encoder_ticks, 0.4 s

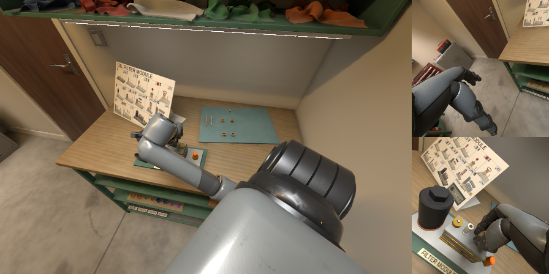R joints 4 12 -17 122 -25 -107 63, 484 -279 129, 4 -2 -100, 59 -81 4, 4, tips 17 35 123, 24 52 125, 6 58 124, -14 43 57. L joints 20 47 -7 128 39 -97 36, 542 273 254, 0 0 -100, -100 0 0, 96, tips 17 13 122, 29 -106 123, 6 -107 125, -18 -107 121. Torso joints 731. Base. Head -48 48. Camera 103 -59 624, 45 -50 -74, -74 -67 0
2091,2184,1857,3438,1759,836,2762,4,17,35,123,24,52,125,6,58,124,-14,43,57,2273,2585,1973,3506,2493,946,2459,96,17,13,122,29,-106,123,6,-107,125,-18,-107,121,731,0,0,2048,1501,2595

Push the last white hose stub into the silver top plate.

2085,2185,1856,3440,1758,840,2763,0,17,42,120,24,51,124,6,52,121,-13,42,57,2272,2585,1973,3507,2493,946,2459,96,17,13,122,29,-106,123,6,-107,125,-18,-107,121,731,0,0,2048,1502,2595
